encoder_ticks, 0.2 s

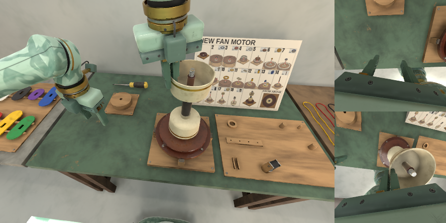R joints 127 6 -92 91 -104 116 24, 419 24 296, 5 -6 -100, 38 -92 8, 4. L joints 79 61 -65 125 131 -127 -89, 407 265 140, 0 0 -100, -27 -96 1, 60. Torso joints 288. Base. Head 6 50. Camera 163 8 494, 64 6 -77, 10 -100 0
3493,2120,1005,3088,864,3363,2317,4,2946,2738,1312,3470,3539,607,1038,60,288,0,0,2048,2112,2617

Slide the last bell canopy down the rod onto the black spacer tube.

3467,2123,998,3111,852,3339,2345,5,2946,2738,1311,3470,3539,607,1038,60,288,0,0,2048,2113,2618
